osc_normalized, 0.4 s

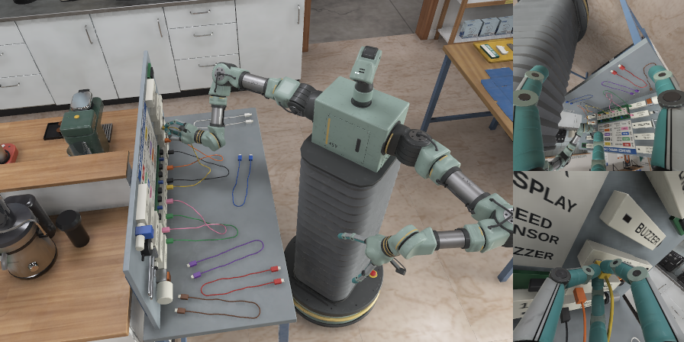R 280 -765 229, 27 -96 -3, -96 -27 2, 3, tips 0 -5 143, 11 5 146, -11 5 146. L 382 231 286, -2 -53 -85, 88 39 -27, 142, tips 0 82 147, 71 -41 147, -71 -41 147. Base. Camera 1120 437 1491, -51 -43 -74, -61 79 -4

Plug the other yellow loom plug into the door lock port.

[0.045, -0.048, 0.005, 0.000, 0.000, 0.000, 0.59, 0.000, 0.000, 0.000, 0.000, 0.000, 0.000, 0.000, 0.000, 0.000, 0.000, 0.005, -0.001, 0.000, 0.000, 0.000, -1.00, 0.000, 0.000, 0.000, 0.000, 0.000, 0.000, 0.000, 0.000, 0.000, 0.000, 0.000, 0.000]
